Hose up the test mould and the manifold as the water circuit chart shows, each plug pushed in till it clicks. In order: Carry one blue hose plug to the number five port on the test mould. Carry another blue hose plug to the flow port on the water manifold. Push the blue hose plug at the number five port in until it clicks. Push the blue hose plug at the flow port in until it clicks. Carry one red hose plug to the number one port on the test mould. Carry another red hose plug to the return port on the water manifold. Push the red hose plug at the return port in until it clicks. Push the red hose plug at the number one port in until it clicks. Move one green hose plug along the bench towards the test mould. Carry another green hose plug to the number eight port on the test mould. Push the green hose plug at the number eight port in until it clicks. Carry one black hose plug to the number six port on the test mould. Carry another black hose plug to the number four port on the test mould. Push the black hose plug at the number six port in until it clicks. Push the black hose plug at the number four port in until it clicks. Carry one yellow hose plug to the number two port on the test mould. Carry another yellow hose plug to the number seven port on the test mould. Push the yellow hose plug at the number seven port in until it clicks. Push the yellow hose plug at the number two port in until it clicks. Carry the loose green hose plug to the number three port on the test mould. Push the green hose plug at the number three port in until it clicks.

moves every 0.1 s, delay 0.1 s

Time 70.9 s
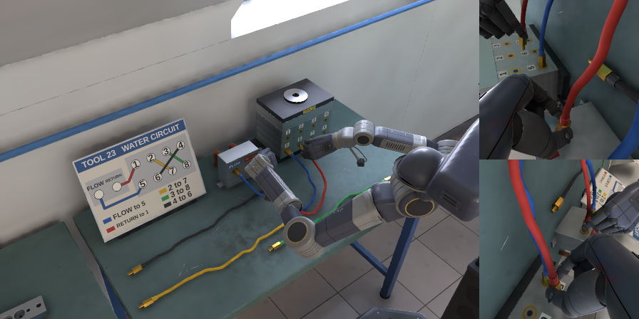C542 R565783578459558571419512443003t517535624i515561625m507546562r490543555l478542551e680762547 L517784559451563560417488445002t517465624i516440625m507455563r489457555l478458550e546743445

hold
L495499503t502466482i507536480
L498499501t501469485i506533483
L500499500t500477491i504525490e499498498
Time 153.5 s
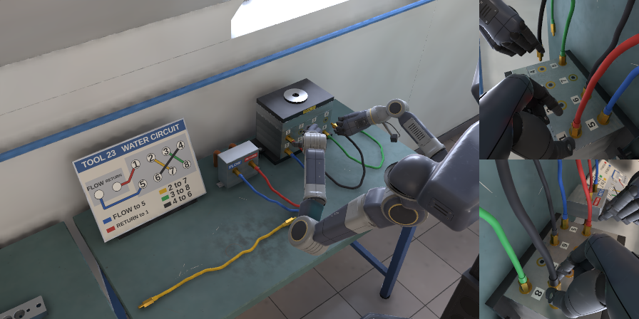C542 R597775602459558570419512443003t516535624i515561626m507545563r490543556l478542551e680769528 L557767573447558562419488443019t515477624i515429625m506457574r490459566l479461560e551754455

R489498509498502498500t501516494i503482494
R492498506498501499500
R497499502
hold
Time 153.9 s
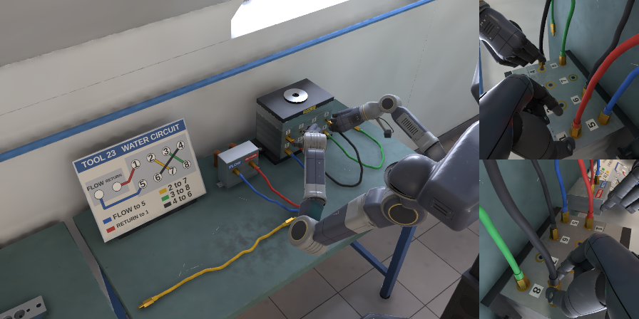C542 R593775606463562569418512445003t516535624i515561626m507545563r490543556l478542551e677766533 L557767573447558562419488443019t515477624i515429625m506457574r490459566l479461560e551754455

R501499499
hold
hold
R500499500
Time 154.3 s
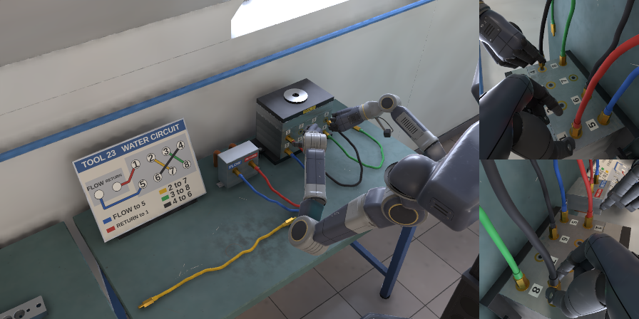C542 R593775607462562569418512445003t516535624i515561626m507545563r490543556l478542551e677766533 L557767573447558562419488443019t515477624i515429625m506457574r490459566l479461560e551754455

R500499501
R500499502
R500499503
R501499502
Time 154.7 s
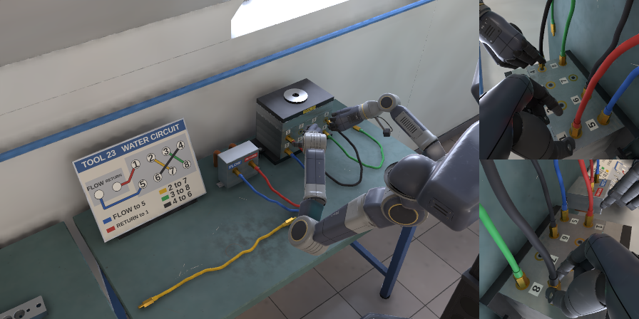C542 R593775608462562569418512445003t516535624i515561626m507545563r490543556l478542551e677766534 L557767573447558562419488443019t515477624i515429625m506457574r490459566l479461560e551754455

R501499502
R500499502
R499499502
Rt501518493i503481493
